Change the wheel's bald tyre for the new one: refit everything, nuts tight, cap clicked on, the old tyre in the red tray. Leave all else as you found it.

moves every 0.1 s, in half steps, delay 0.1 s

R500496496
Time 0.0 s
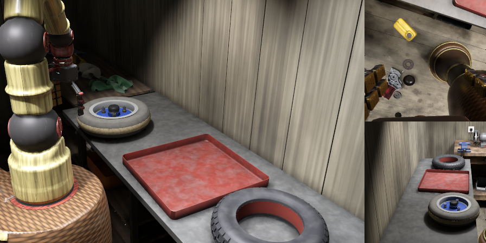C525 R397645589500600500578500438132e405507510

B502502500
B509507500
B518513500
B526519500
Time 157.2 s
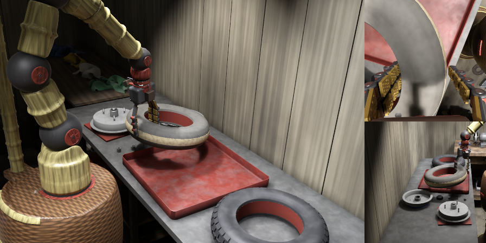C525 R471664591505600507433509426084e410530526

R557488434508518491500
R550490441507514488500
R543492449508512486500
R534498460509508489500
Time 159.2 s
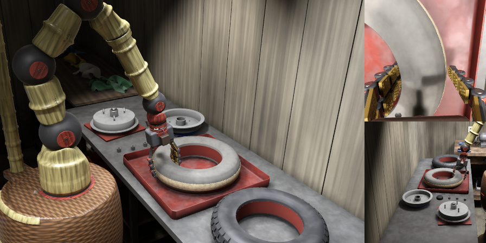C525 R488695571512599507416514448082e431538538

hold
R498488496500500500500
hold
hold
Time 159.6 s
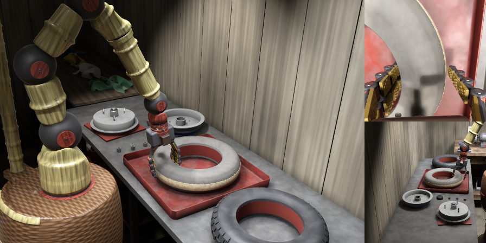C525 R488694571512599506416513448082e431538537

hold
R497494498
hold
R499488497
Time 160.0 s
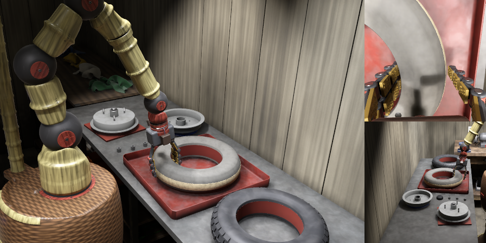C525 R488695571513599507416514448082e430538537

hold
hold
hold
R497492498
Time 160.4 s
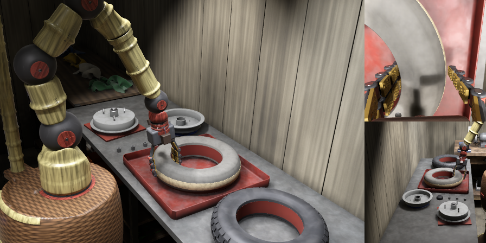C525 R488694571512599507416514448082e430538537

hold
R497500498501500498515
hold
hold
hold
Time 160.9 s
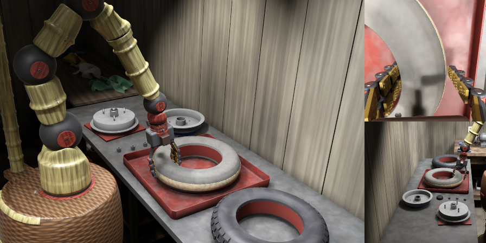C525 R488695571513599507416515448086e430538537

hold
R501500498
hold
hold
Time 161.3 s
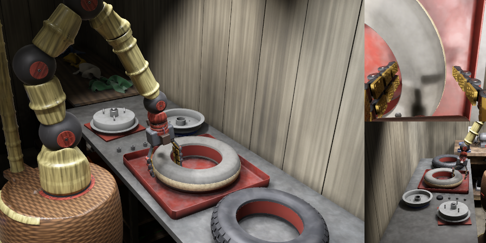C525 R488695571513599507416514448098e431538537

hold
hold
hold
R497488498501502503500
R498476496501502503504
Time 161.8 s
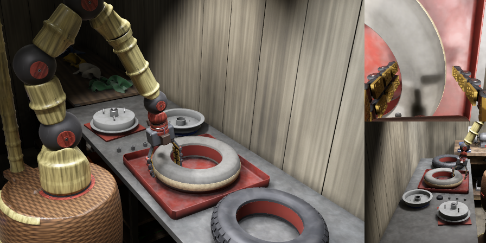C525 R488694571512599507415514449098e430538537

R500456496499502502500
R503444490
R513448478500506500500
R525464463500510500500
